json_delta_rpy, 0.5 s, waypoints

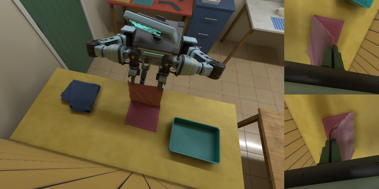R 460 -101 311, 42 0 -91, -91 0 -42, 3. L 458 99 308, 41 1 -91, 91 1 41, 3. Base. Camera 962 65 1126, -46 -9 -88, -23 97 3

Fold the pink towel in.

{"right": {"position": {"x": -42.0, "y": 0.2, "z": -44.5}, "rotation": {"roll": -0.2, "pitch": 6.4, "yaw": -0.1}, "grip": 0.00}, "left": {"position": {"x": -41.6, "y": 0.2, "z": -44.7}, "rotation": {"roll": -0.3, "pitch": 6.5, "yaw": 0.0}, "grip": 0.00}, "base": {"forward": 0.1, "left": -0.2, "turn_left": 0.0}}
